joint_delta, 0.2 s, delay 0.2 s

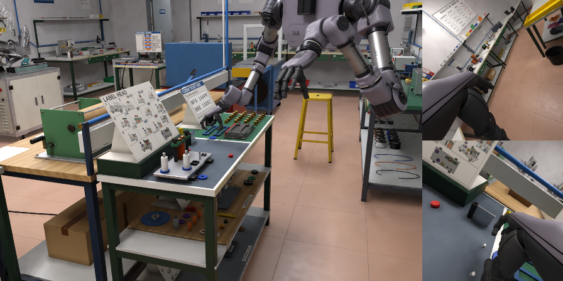R joints -55 41 95 -27 -35 119, 143 -549 861, 6 5 -100, 52 -86 -1, 31, tips 15 15 109, 24 78 111, 5 44 74, -11 40 66, -27 38 60. L joints 14 27 138 -160 104 -171, 438 230 1196, 13 16 -98, -99 11 -12, 96, tips 15 12 123, 26 -105 124, 5 -106 125, -16 -106 122, -40 -102 103. Torso joints 627. Base. Camera 1345 1000 1424, -58 -76 -30, -79 62 -2

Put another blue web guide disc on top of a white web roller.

R523488386474547590501t500500500i499500500m500500500r500500500l500500500 L500500500499500500500 B500500500
